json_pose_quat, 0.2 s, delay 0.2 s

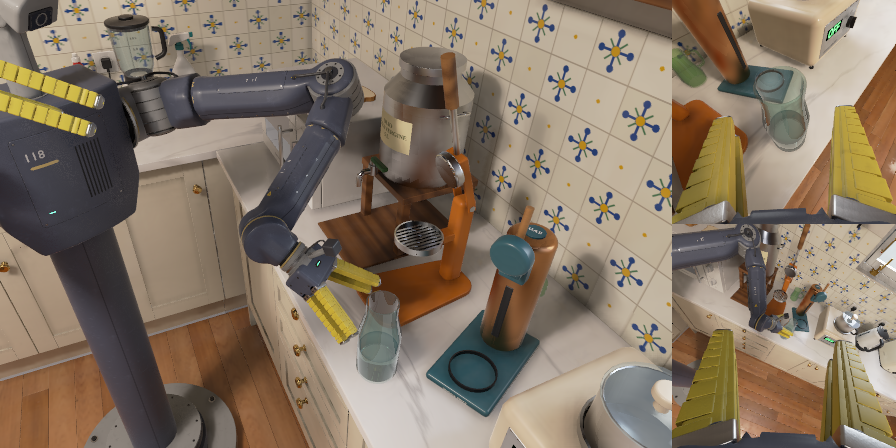R 495 -105 605, 25 80 -55, 96 -15 23, 110. L 691 212 150, 80 28 -53, 32 -95 -1, 110. Camera 1059 -327 849, -51 62 -60, 77 64 2
{"right": {"position": [0.495, -0.105, 0.605], "rotation": [0.225, -0.633, -0.612, -0.417], "gripper": 0.110}, "left": {"position": [0.691, 0.212, 0.150], "rotation": [0.082, -0.863, -0.140, -0.478], "gripper": 0.110}}

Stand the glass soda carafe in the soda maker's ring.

{"left": {"position": [0.731, 0.225, 0.107], "rotation": [0.079, -0.862, -0.142, -0.480], "gripper": 0.070}}
